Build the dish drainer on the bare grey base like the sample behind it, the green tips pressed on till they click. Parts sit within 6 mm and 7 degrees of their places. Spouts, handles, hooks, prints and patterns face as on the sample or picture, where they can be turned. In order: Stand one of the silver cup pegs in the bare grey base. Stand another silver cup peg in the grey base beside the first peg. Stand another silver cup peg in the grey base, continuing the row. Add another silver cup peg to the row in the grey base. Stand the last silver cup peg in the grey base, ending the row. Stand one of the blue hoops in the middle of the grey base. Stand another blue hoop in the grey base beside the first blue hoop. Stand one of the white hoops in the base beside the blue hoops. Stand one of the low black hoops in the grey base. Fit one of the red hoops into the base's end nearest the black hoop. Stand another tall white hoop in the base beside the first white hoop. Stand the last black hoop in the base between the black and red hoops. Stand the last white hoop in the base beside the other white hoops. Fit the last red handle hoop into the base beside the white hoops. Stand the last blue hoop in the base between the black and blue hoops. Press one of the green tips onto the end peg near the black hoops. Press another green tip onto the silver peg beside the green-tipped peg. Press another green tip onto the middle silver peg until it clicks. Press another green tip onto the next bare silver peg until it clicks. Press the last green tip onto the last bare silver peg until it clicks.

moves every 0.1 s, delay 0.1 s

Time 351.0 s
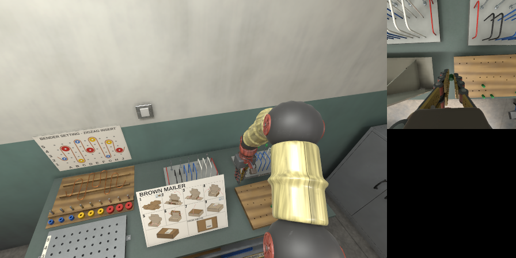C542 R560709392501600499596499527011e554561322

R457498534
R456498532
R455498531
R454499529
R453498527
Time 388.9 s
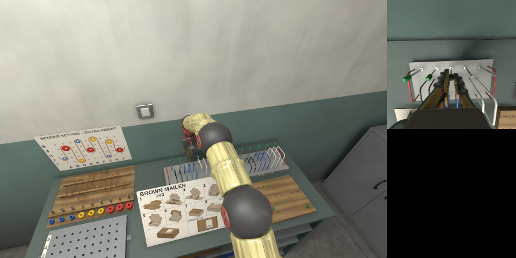C542 R494724439500600501596500527011e519601353

R501499499
hold
hold
R501498497501500500512
R501497498
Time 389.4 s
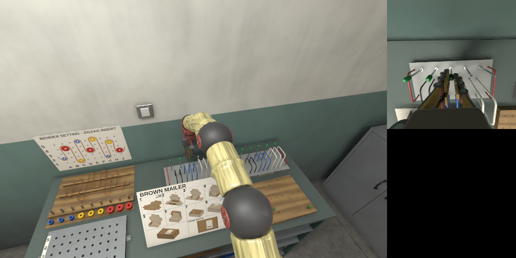C542 R494724438500600500596500527011e519600351

R501496499
Re498506507
hold
hold
hold
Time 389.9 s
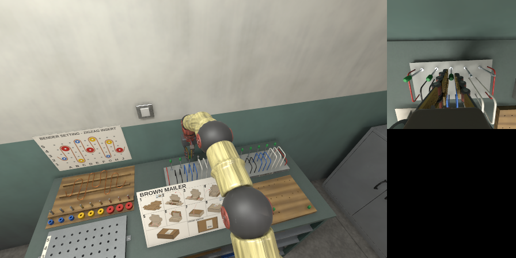C542 R494723438500600500596499527021e519599351

hold
hold
hold
R501488499
R502475498
R505460498
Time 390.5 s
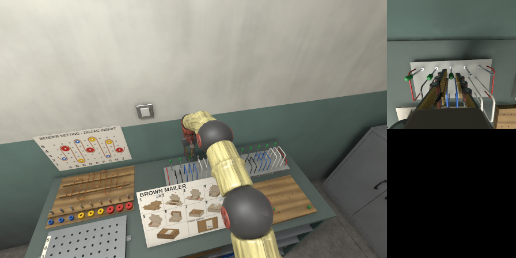C542 R494720437500600500596499527023e519598350

R512456494
R528464488
R544480482
R552495479
R553503478
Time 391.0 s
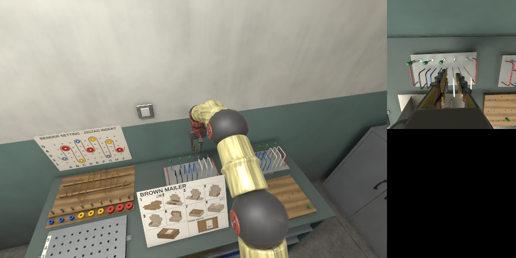C542 R508704433500600501596500527023e526583344

R552507477
R551507478
R551507478
R551508477
R552507477
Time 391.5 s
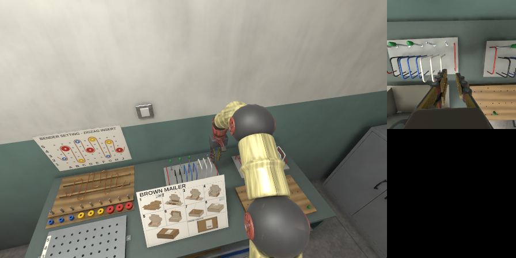C542 R536709421500600501596500527023e540575339

R552508477
R551507478
R550508478499500499500
R550507478
R551508477
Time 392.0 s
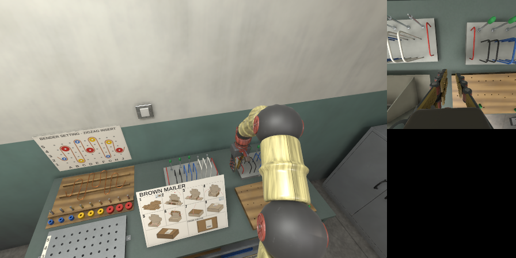C542 R563714411500600500596500527023e554573335

R551508477
R550507478
R550507478
R550507477
R550508477
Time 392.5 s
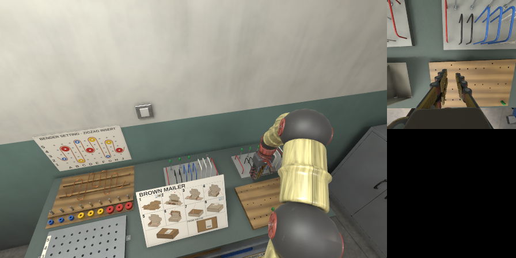C542 R591719400500600500596500527023e569573332

R549508477
R549507477
R550507478
R550508478
R550508478
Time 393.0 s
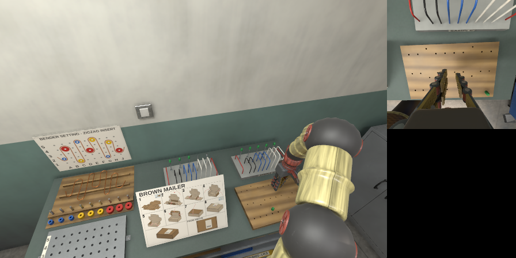C542 R619725389500600500596500527023e584577328

R550507478
R550507477
R550508478
R548509478
R542510481
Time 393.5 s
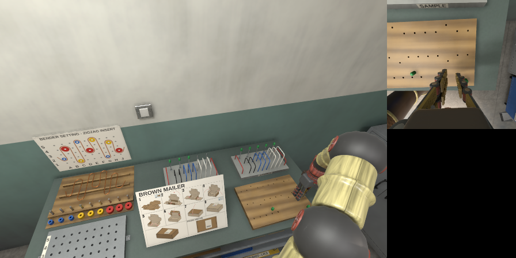C542 R646730378500600499596500527023e600583323

R534511485
R521512490
R510510494
R503505497
hold
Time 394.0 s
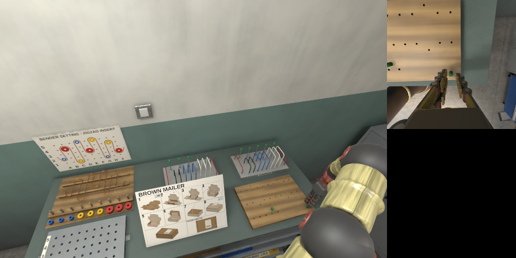C542 R660737372500600499596500527023e609591321

hold
hold
hold
R499498499
R497498499
hold
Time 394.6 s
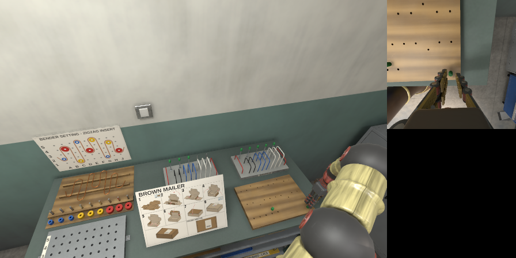C542 R660737372501600499596500527023e609591321

hold
hold
R500508498
R499517497
R498518497
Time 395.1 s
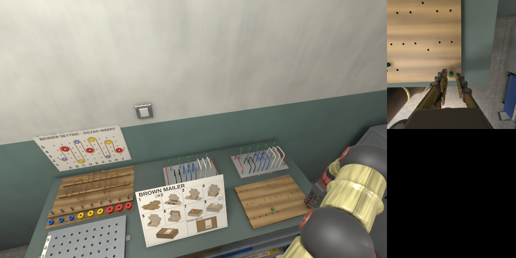C542 R660740372501600499596500527023e610592322

R499512499
R500505499
hold
hold
hold
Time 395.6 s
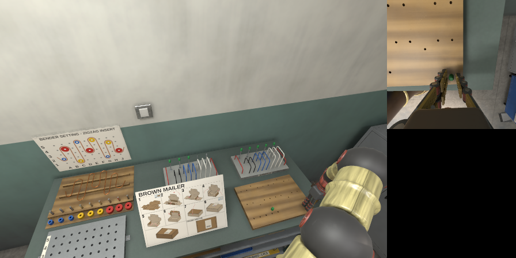C542 R659745372501600499596500527023e611596323

R499498499500501500477
hold
hold
hold
hold
hold
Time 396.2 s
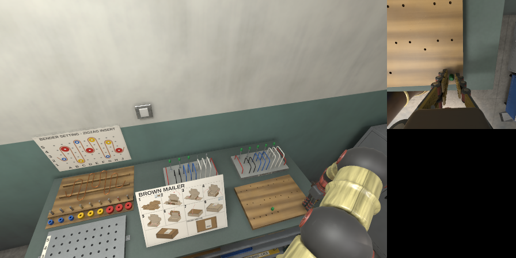C542 R659745372500600499596500526016e611596323

hold
hold
hold
hold
hold
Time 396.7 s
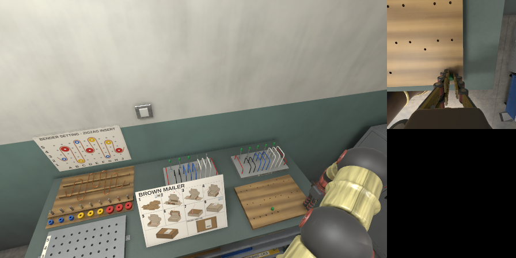C542 R659745372500600499596500527011e611596323

hold
R497488500
R492478503
R479471510
R465472515
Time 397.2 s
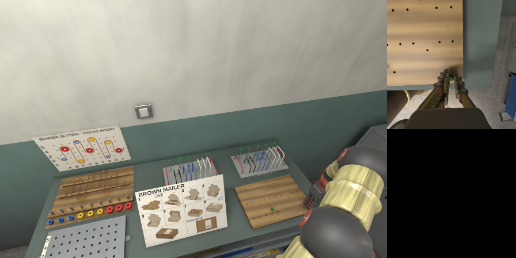C542 R658741372501600500596499526011e609593322

R456477521
R452483523
R451488523
R451488523
R451489523
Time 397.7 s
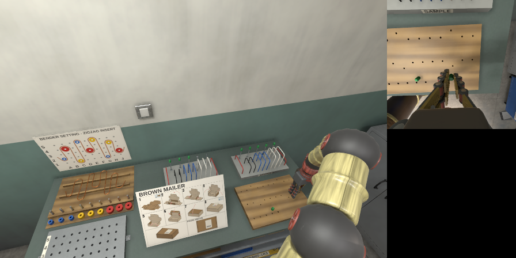C542 R636730383501600499596499527011e595583326

R451488523
R450488523
R450488523
R451488524
R451489524
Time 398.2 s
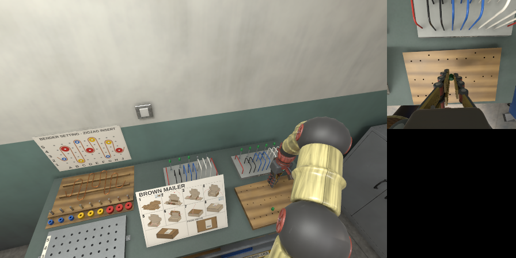C542 R609725396501600499596499527011e579578332

R451489523
R450489523
R450488523
R451488523
R451488523
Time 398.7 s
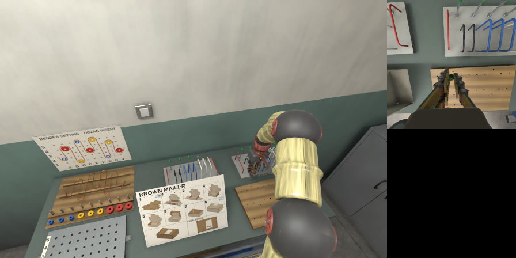C542 R582719409501600499596499526011e565577336

R451489524
R451489524
R451488524
R450488523
R450488523
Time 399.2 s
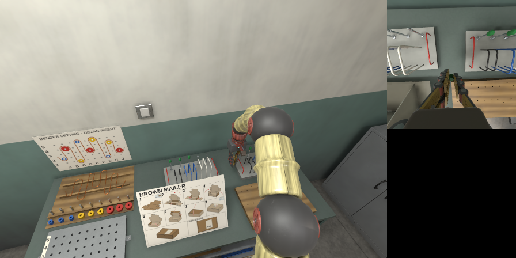C542 R556714422501600499596499526011e551578341

R451489523
R451489523501499501500
R451489523
R451490523
R451494523
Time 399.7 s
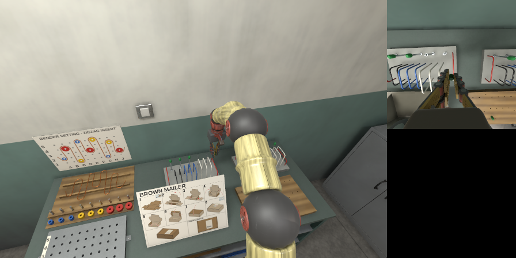C542 R529709434501600500596499527011e537584346

R453501522
R464513517
R477522510
R490522504
R499516500
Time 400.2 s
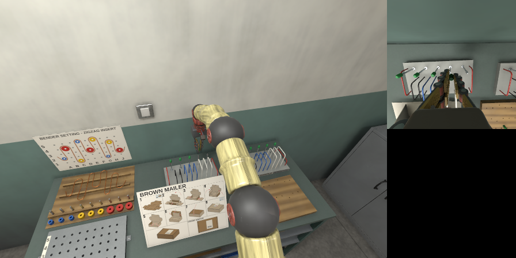C542 R508713444501600499596499527011e527596352

R502507498
hold
hold
hold
hold
